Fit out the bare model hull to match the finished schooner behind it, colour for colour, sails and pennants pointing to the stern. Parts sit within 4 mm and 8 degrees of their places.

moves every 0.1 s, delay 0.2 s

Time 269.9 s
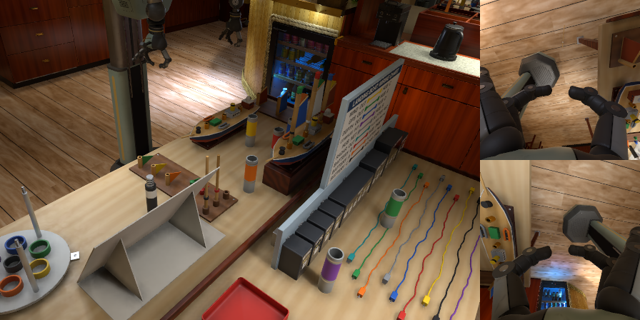C535 R420649633496600504408495539024t500478629i523602629m500520631r477602629e359556602 L500659757500600500558500418024t500522629i523397629m500481630r477397629e497562824

hold
hold
hold
hold
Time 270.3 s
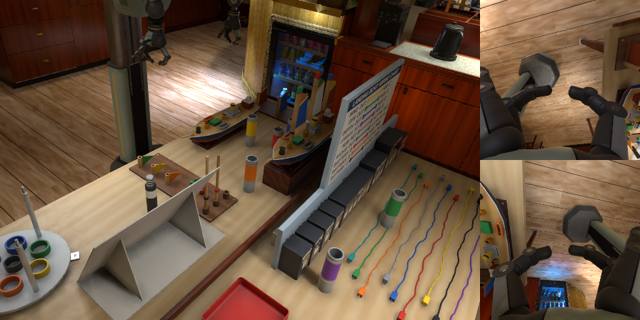C535 R418649639496600504408495538024t500478629i523602629m500520631r477602629e357556609 L499659763500600500558500418024t500522629i523397629m500481630r477397629e496562830

hold
hold
hold
hold
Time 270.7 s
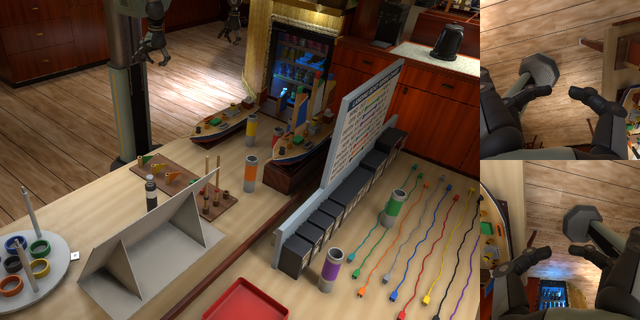C535 R418649638496600504408495538024t500478629i523602629m500520631r477602629e357556608 L499659762500600500558500418024t500522629i523397629m500481630r477397629e496562831

hold
hold
hold
R498502501e502503500 L499502501e501503499
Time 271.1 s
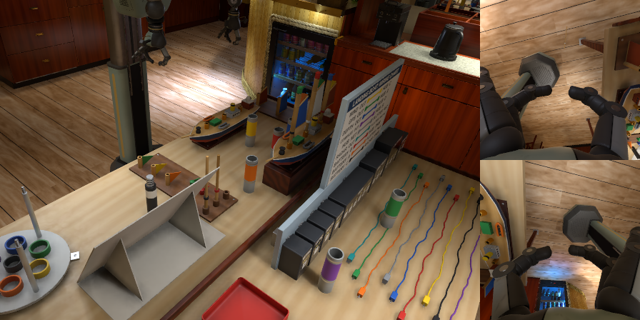C535 R418649639496600504408495538024t500478629i523602629m500520631r477602629e357556608 L499659762500600500558500418024t500522629i523397629m500481630r477397629e496562831

R499506501e502507500 L499506501e501507499
R499510501e502511500 L499510501e500511499
R500513500e502514500 L499513500e500514499
R499516500e501517500 L499516500e500517499
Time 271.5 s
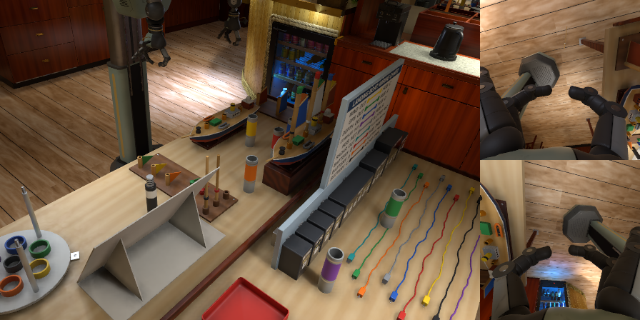C535 R418651639496600504408495538024t500478629i523602629m500520631r477602629e357557608 L499661762500600500558500418024t500522629i523397629m500481630r477397629e496563831

R499519501e501520500 L499520501e501520499
R499523501e502522500 L499523501e501522498
R499526501e503523499 L499526501e501524498
R499524501e503522500 L499524500e501523498
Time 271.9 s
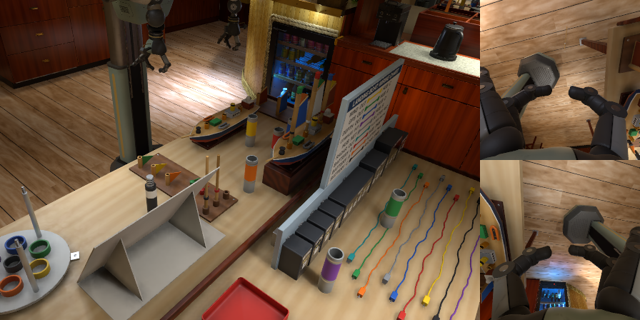C535 R418657639496600504408495538024t500478629i523602629m500520631r477602629e357565608 L499667762500600500558500418024t500522629i523397629m500481630r477397629e496571831

R499522500e502522500 L500521500e501522499
R499520500e501521500 L499520501e501521499
R499519501e502520500 L499520501e501521499
R499518501e502519500 L499519501e501520499
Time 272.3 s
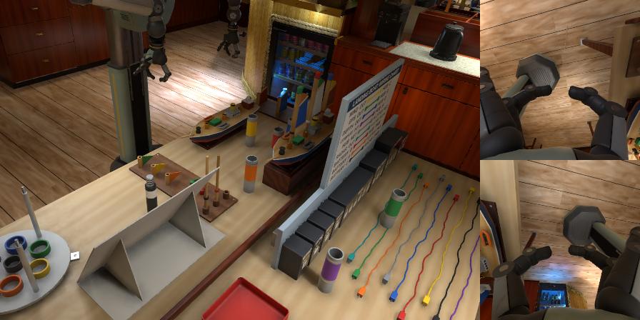C535 R418669639496600504408495538024t500478629i523602629m500520631r477602629e357575608 L499679762500600500558500418024t500522629i523397629m500481630r477397629e496581830

R499518501e502519500 L499517501e500518499
R499519500e502519500 L499519501e500519499
R499519500e502520500 L499519500e501520498
R499517501e501518500 L499516500e500518499
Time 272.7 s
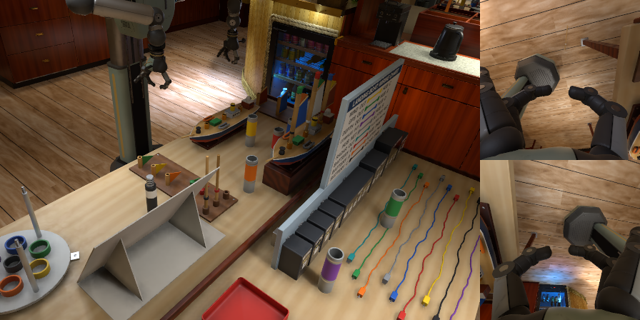C535 R418678639496600504408495539024t500478629i523602629m500520631r477602629e357583608 L499688762500600500558500418024t500522629i523397629m500481630r477397629e496589830

R499518501e501519500 L499518501e500519499
R499519501e502520500 L499520501e501521499
R500519500e502519500 L500519500e501520498
R499519500e501519500 L500518500e500519499
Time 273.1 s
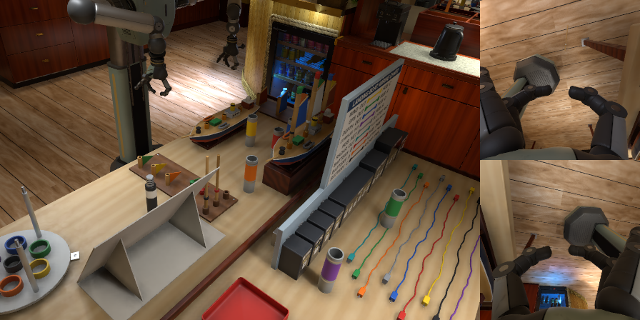C535 R418686639496600504408495538024t500478629i523602629m500520631r477602629e357592608 L499696762500600500558500418024t500522629i523397629m500481630r477397629e496598830

R499520501e501521500 L499520501e500521499
R499522501e502523500 L499522501e501522499
R499520501e502521500 L499520501e501521499
R499518500e501519500 L499519500e501520499
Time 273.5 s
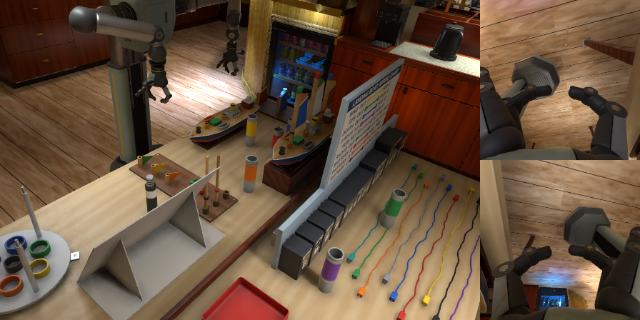C535 R418695639496600504408495539024t500478629i523602629m500520631r477602629e357601608 L499705762500600500558500418024t500522629i523397629m500481630r477397629e496607830

R499518500e501519500 L499518500e501519499
R499518501e501519500 L499518501e500519499
R499519501e502520500 L499519501e500520499
R499520501e502520500 L499520500e501521498
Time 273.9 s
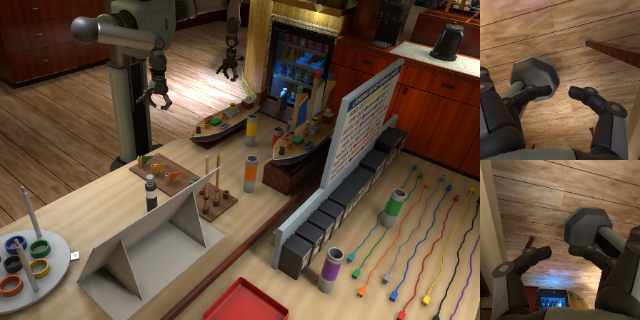C535 R418704639496600504408495538024t500478629i523602629m500520631r477602629e357610608 L499714762500600500558500418024t500522629i523397629m500481630r477397629e496616830

R500519500e501519500 L500518500e501519499
R500519500e501520500 L499519501e500519499
R499520500e501521500 L499520501e500521499
R499520501e501521500 L499521500e501522499
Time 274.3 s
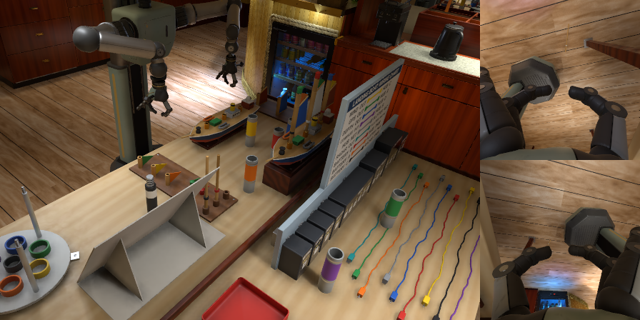C535 R418713639496600504408495539024t500478629i523602629m500520631r477602629e357618608 L499723762500600500558500418024t500522629i523397629m500481630r477397629e496625830

R499521501e502521500 L500521500e501522499
R499520501e502521500 L500520500e501521499
R499519500e501520500 L499519501e500520499
R499520500e501521500 L499520501e500521499
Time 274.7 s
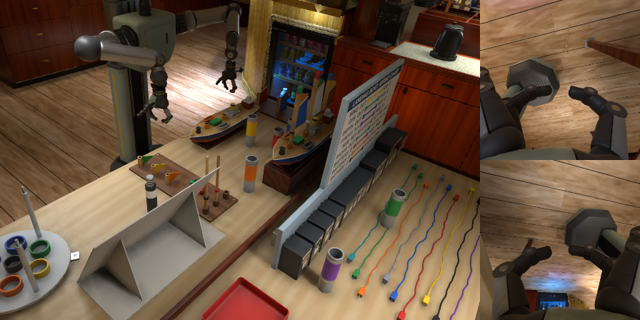C535 R418722639496600504408495538024t500478629i523602629m500520631r477602629e357627608 L499732762500600500558500418024t500522629i523397629m500481630r477397629e496634830

R500519500e501521500 L499519501e500521499
R500517501e501520500 L499517500e500520500
R499513501e500516501 L499513500e500516500
R499509501e500511500 L499509500e500511499
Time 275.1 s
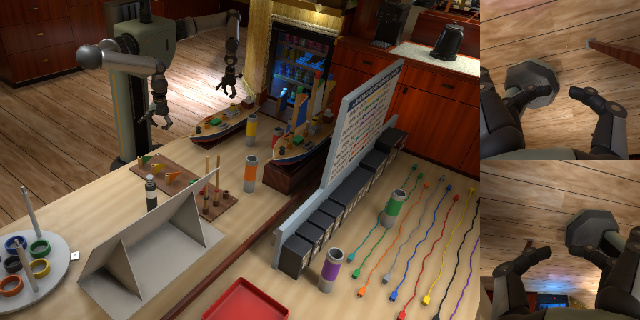C535 R418731639496600504408495538024t500478629i523602629m500520631r477602629e357637608 L499741762500600500558500418024t500522629i523397629m500481630r477397629e496643830

R499505501e501506500 L499505501e501507499
hold
R499501500 L500501501
hold
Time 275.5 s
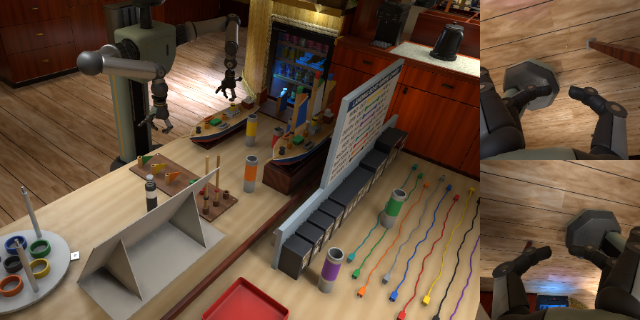C535 R418735639496600504408495538024t500478629i523602629m500520631r477602629e357642608 L499745762500600500558500418024t500522629i523397629m500481630r477397629e496648831

hold
hold
R499501501 L499501500
R499503501e502504500 L499503500e501503498
R500506500e501508500 L499507501e500507499
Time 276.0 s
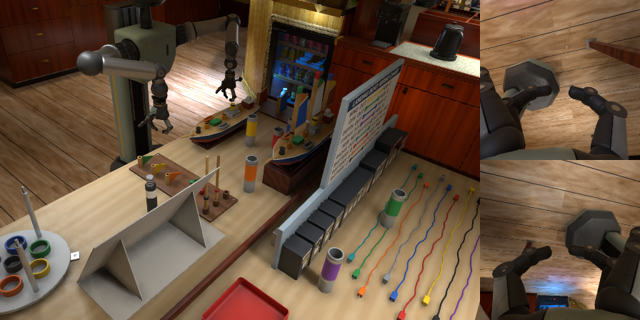C535 R418735639496600504408495538024t500478629i523602629m500520631r477602629e357642608 L499745762500600500558500418024t500522629i523397629m500481630r477397629e496648831

R500510500e501511500 L499510501e500511499
R499514501e501514500 L499513500e500515499
R499517501e501517500 L500517500e501518499
R499520500e502520500 L500521500e501520499
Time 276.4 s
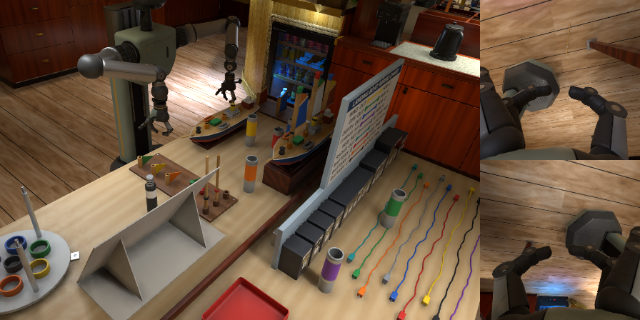C535 R418739639496600504408495539024t500478629i523602629m500520631r477602629e357645608 L499749762500600500558500418024t500522629i523397629m500481630r477397629e496651831

R500523500e502522499 L499523500e501522498
R500525501e503523499 L499525501e501523498
R499522500e502521500 L499522501e501521499
R499519500e501519500 L500518500e500519499
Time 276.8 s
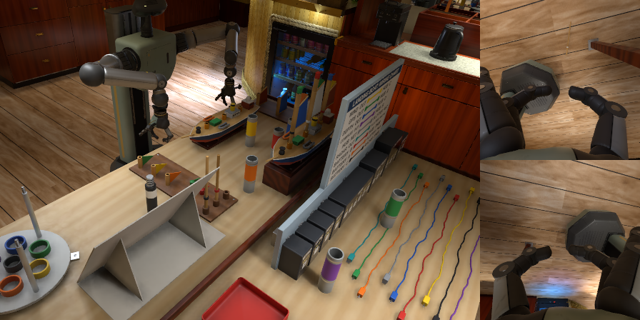C535 R418748639496600504408495538024t500478629i523602629m500520631r477602629e357654608 L499757762500600500558500418024t500522629i523397629m500481630r477397629e496660830

R499520501e501520500 L500519500e500521499
R499520501e501522500 L499521500e500522499
R500521500e501522500 L499522501e501523499
R500520500e501521500 L500520501e500521499
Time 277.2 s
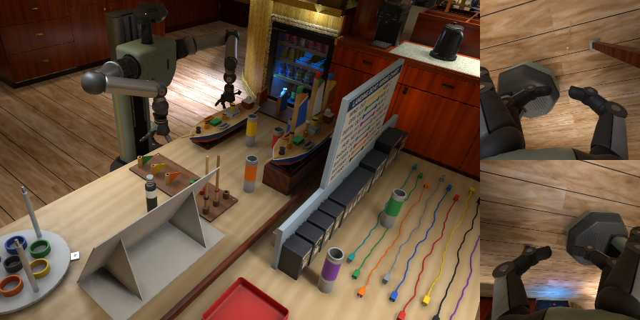C535 R418759639496600504408495539024t500478629i523602629m500520631r477602629e357663608 L499768762500600500558500418024t500522629i523397629m500481630r477397629e496669830

R499520500e501521500 L500520500e500521499
R499521500e501522500 L499521500e501522499
R499520501e502521500 L499520500e501521499
R500519501e502519500 L500519500e500519499
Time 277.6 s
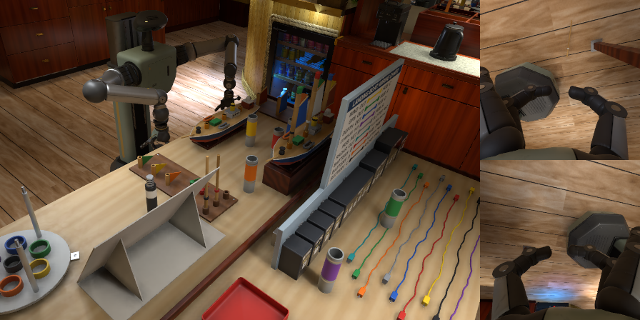C535 R418768639496600504408495538024t500478629i523602629m500520631r477602629e357672608 L499778762500600500558500418024t500522629i523397629m500481630r477397629e496678830

R500520500e501521500 L500520501e500521499
R499522500e501523500 L499522501e500523500
R499521500e501522500 L499520500e500522500
R499521501e501522500 L499521500e501522499
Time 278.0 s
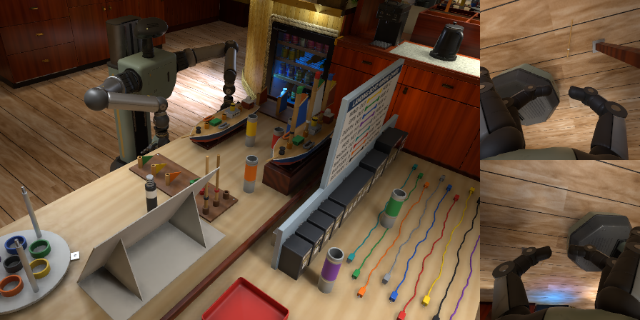C535 R418777639496600504408495538024t500478629i523602629m500520631r477602629e358681608 L499787762500600500558500418024t500522629i523397629m500481630r477397629e496688830

R500520501e501521500 L500520500e500521499
R500521500e501521500 L500521501e500522499
R500521500e501522500 L500521501e500522499
R499521500e501522500 L499521500e501522499
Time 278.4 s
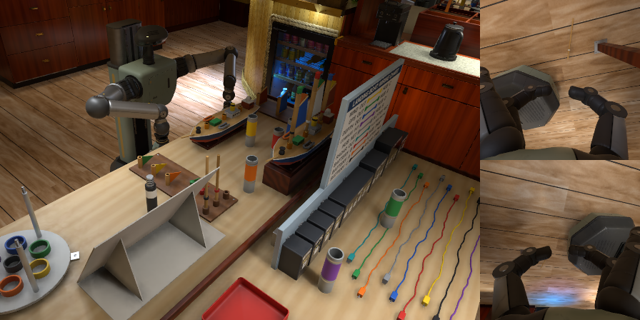C535 R418787639496600504408495539024t500478629i523602629m500520631r477602629e357691608 L499796762500600500558500418024t500522629i523397629m500481630r477397629e496697830

R499521501e501522500 L499521500e501522499
R500521500e501521500 L499521500e501521499
R500521500e501521500 L500521500e500522499
R499521500e501522500 L500521500e500522499
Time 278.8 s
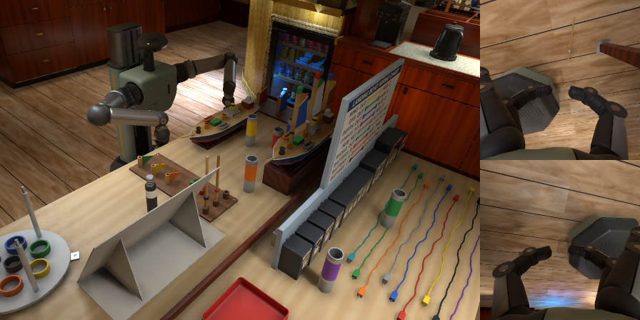C535 R418796639496600504408495538024t500478629i523602629m500520631r477602629e357700608 L499806762500600500558500418024t500522629i523397629m500481630r477397629e496707830

R499521501e501522500 L500521501e500522500
R500521501e501522500 L499521501e500522500
R500522500e501523500 L499522500e501523499
R499521500e501522500 L499521500e501522499
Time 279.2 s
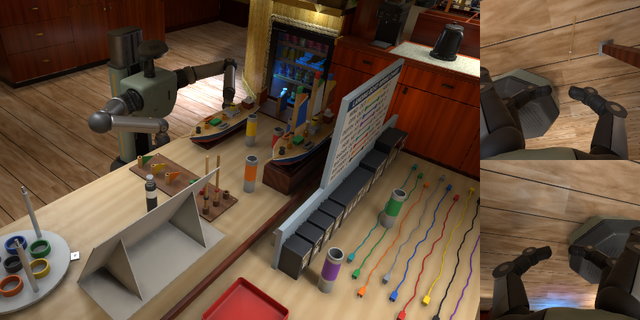C535 R418806639496600504408495539024t500478629i523602629m500520631r477602629e357710608 L499816762500600500558500418024t500522629i523397629m500481630r477397629e496716830

R499519500e501520500 L500519500e500520499
R500518501e501520500 L500519500e500520500
R500518501e500520500 L500518500e500521500
R500515500e500519501 L500515501e499519500
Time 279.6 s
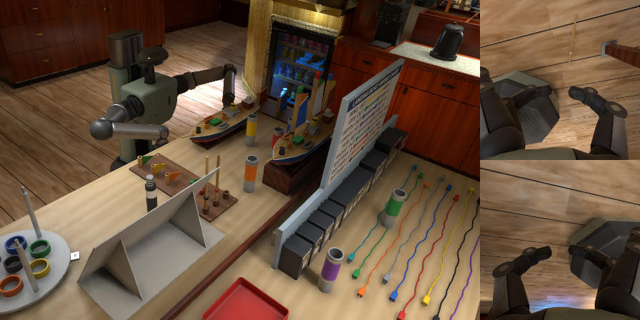C535 R418815639496600504408495538024t500478629i523602629m500520631r477602629e357720608 L499825762500600500558500418024t500522629i523397629m500481630r477397629e496726830

R499511500e500514500 L499511501e499514500
R499507500e501509500 L499507500e500509499
R500504500 L500504500
hold
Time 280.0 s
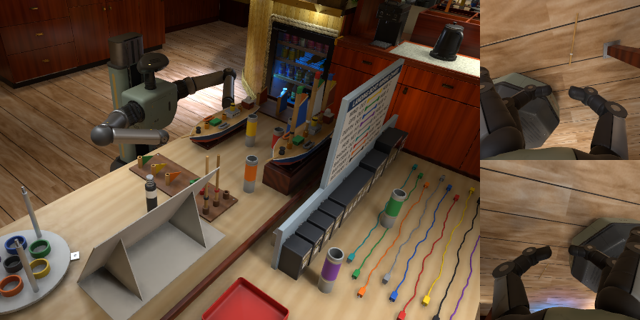C535 R418821639496600504408495538024t500478629i523602629m500520631r477602629e357727609 L499831762500600500558500418024t500522629i523397629m500481630r477397629e496734831

hold
R499500501
L499500500
hold
L501507500
L504520498
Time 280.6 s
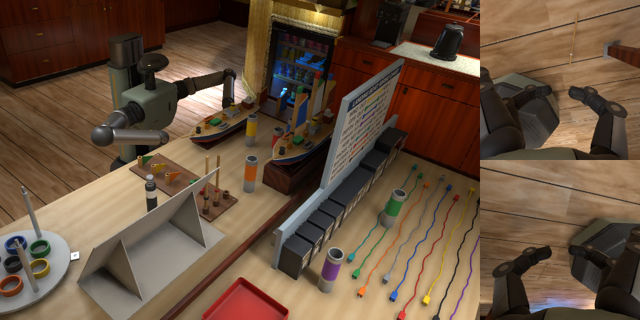C535 R418822639496600504408495538024t500478629i523602629m500520631r477602629e357728608 L499832762500600500558500418024t500522629i523397629m500481630r477397629e496735831

L506533497
L508542496
L510547496500500500500
L510549496
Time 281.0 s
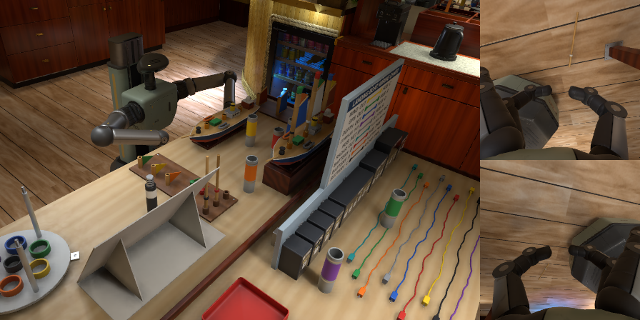C535 R418822639496600504408495538024t500478629i523602629m500520631r477602629e357728608 L500840761500600500558500418024t500522629i523397629m500480630r477397629e498738828

Re501500500 L510549496500500500500e506530484
L510548496
L510549496500500500500
L510549495500500500500
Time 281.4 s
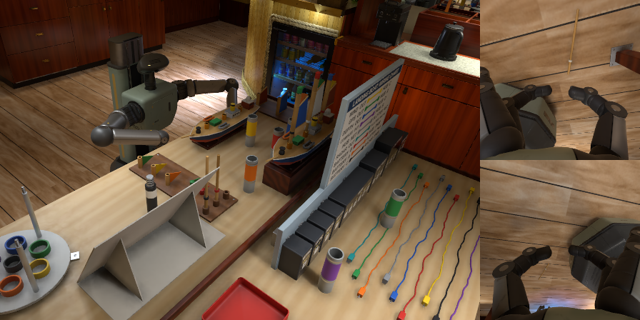C535 R418822639496600504408495538024t500478629i523602629m500520631r477602629e357728608 L505861759499600501558502418024t500522629i523397629m500480630r477397629e501749821

L509548495
L509548496
L510548495500501500500
L511548495e494536478
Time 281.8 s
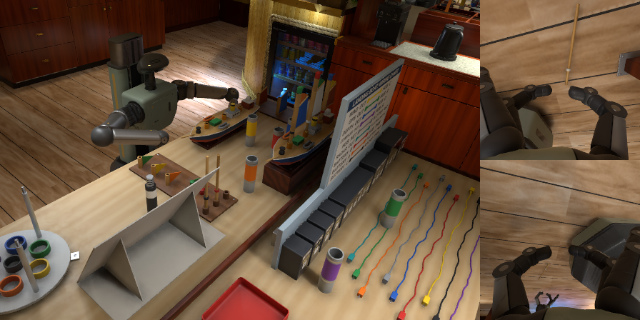C535 R418822639496600504408495538024t500478629i523602629m500520631r477602629e357728608 L509883757498600502558503418024t500522629i523397629m500480630r477397629e503762812

L510548495
L508546497500500500500
L507540497
L505532498
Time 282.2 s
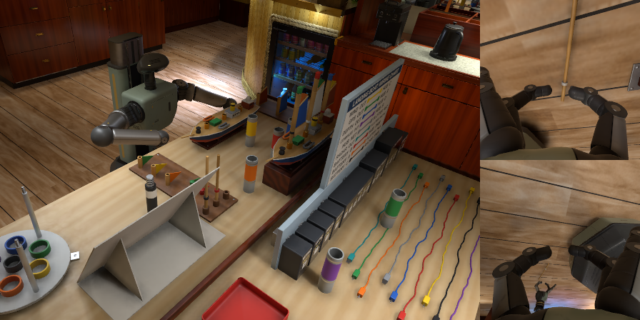C535 R418822639496600504408495538024t500478629i523602629m500520631r477602629e357728608 L513905755497600502557504418024t500522629i523397629m500480630r477397629e500777802

L502520499
L500508499
hold
hold
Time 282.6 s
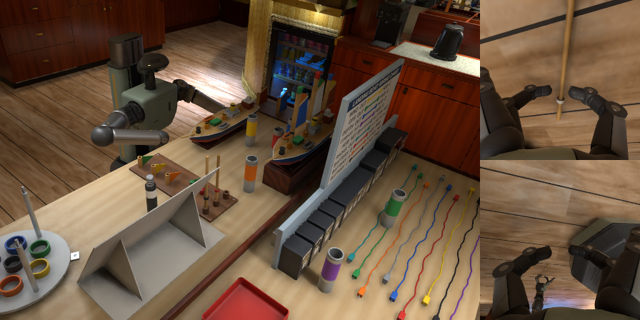C535 R418822639496600504408495538024t500478629i523602629m500520631r477602629e357728608 L515919754496600502557504418024t500522629i523397629m500480630r477397629e496787793

hold
hold
L501500500
hold
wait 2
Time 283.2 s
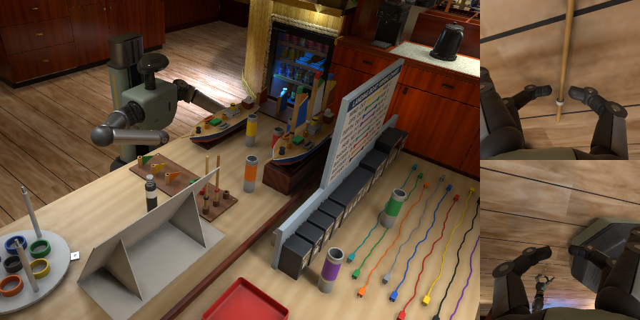C535 R418822639496600504408495538024t500478629i523602629m500520631r477602629e357728608 L515920754497600502557504418024t500522629i523397629m500480630r477397629e496788793

L499505498
L498511496499500501500
L498515497499501501500
L499514498
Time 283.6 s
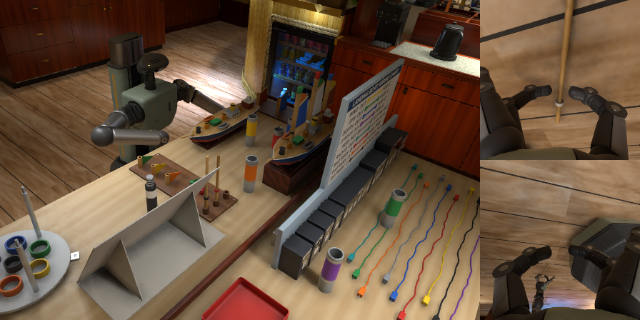C535 R418822639496600504408495538024t500478629i523602629m500520631r477602629e357728608 L515922753496600502557504418024t500522629i523397629m500480630r477397629e496789792

L499512499
L500510500
hold
L500501501
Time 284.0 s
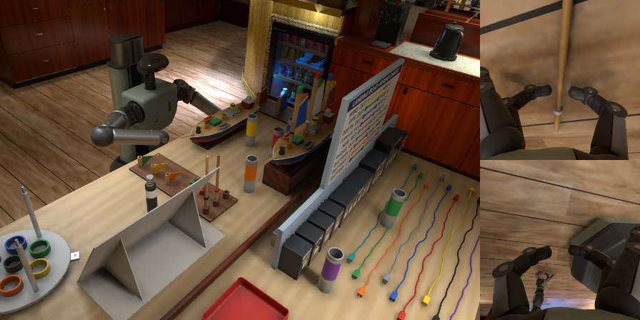C535 R418822639496600504408495538024t500478629i523602629m500520631r477602629e357728608 L515928752496600501556504418024t500522629i523397629m500480630r477397629e493794788

hold
hold
L500501500
L500503500
hold
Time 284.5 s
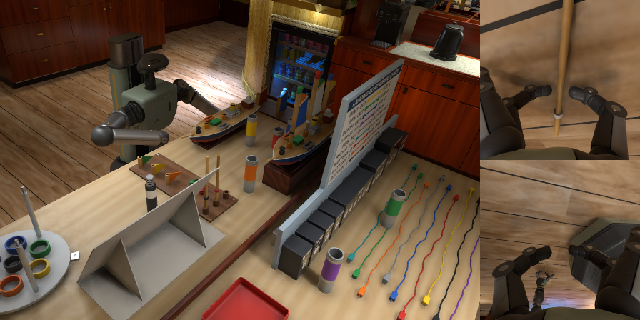C535 R418822639496600504408495538024t500478629i523602629m500520631r477602629e357728608 L514929752496600501556503418024t500522629i523397629m500480630r477397629e492795787

hold
hold
L500502500
L500503500
L499503501
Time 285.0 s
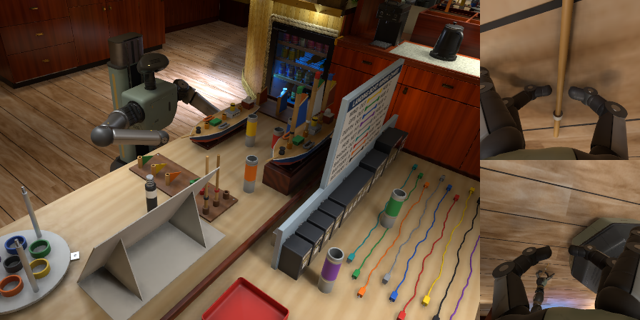C535 R418822639496600504408495538024t500478629i523602629m500520631r477602629e357728608 L515930752496600501556503418023t500522629i523397629m500480630r477397629e492796787

hold
hold
L498500502
L498498503t500499500i500503502m500504498r500502502
Lt500496499i500506505m500508497r500505505
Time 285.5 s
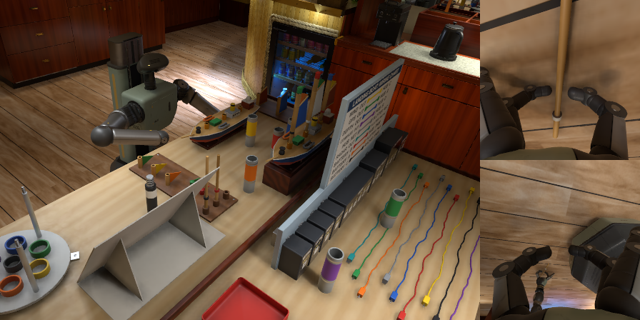C535 R418822639496600504408495538024t500478629i523602629m500520631r477602629e357728608 L515930752496600501556503417023t500521628i523397629m500480630r477397629e491796787

Lt500494498i500506505m500510496r500506505
Lt500496499i500506505m500506499r500506505
Lt500501502i500496497m500497503r500496497
Lt500499502m500499504
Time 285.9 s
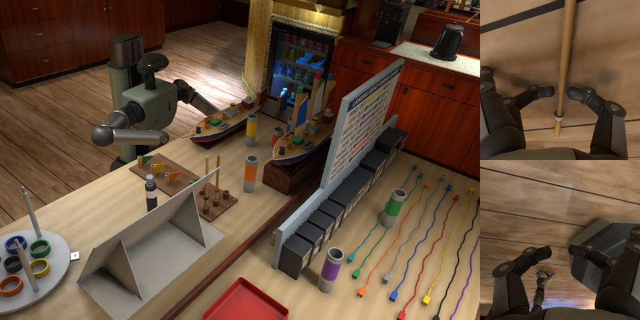C535 R418822639496600504408495538024t500478629i523602629m500520631r477602629e357728608 L514930753496600501556503418014t500519627i523402632m500487628r477401632e492796787

Lt500497502m500502503
Lt500495501i500498498m500504501
Lt500495500m500505500
Lt500495500m500506500
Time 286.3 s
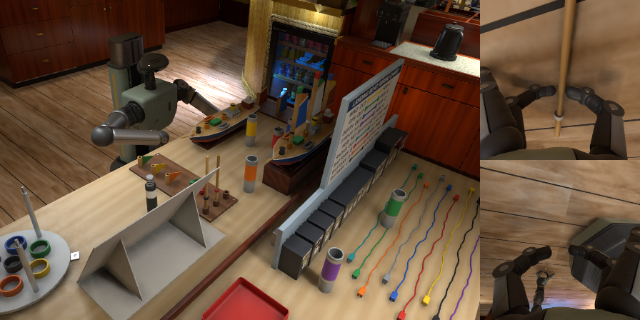C535 R418822639496600504408495538024t500478629i523602629m500520631r477602629e357728608 L514930753496600501556503418012t500517629i523398630m500487631r477398630e492796787

Lt500499499i500499499m500503498
Lt500497497i500501500m500507495r500504503
Lt500495496i500504503m500510493r500506505
Li500506505r500506505
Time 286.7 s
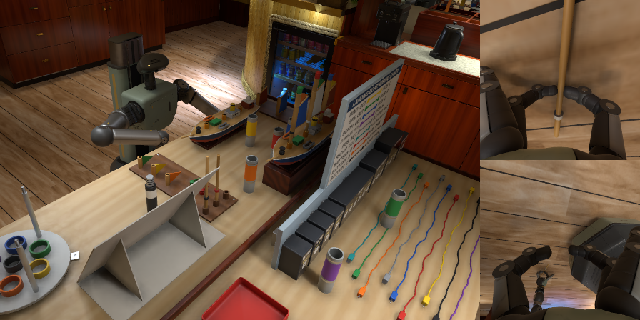C535 R418822639496600504408495538024t500478629i523602629m500520631r477602629e357728608 L514930753496600501556503418006t500514630i523400631m500490632r477398629e492795787

Lt500494497i500505504m500510495r500506505
L500498499i500505504r500506505
L500493499i500506504r500507505
L500488500r500507504
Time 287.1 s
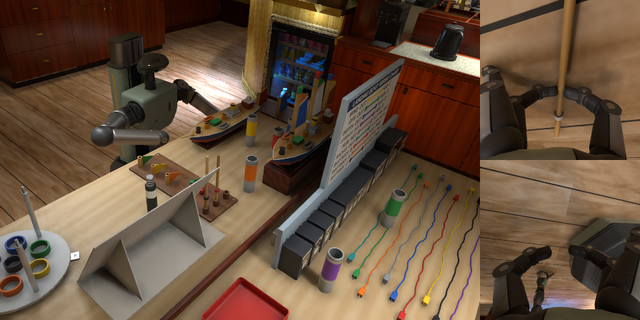C535 R418822639496600504408495538024t500478629i523602629m500520631r477602629e357728608 L514930753496600502556504418005t500513628i523405636m500491630r477404634e492796787

L500484500
L500484500i500504502r500506504
L500484500i500505503r500507504
L499485501
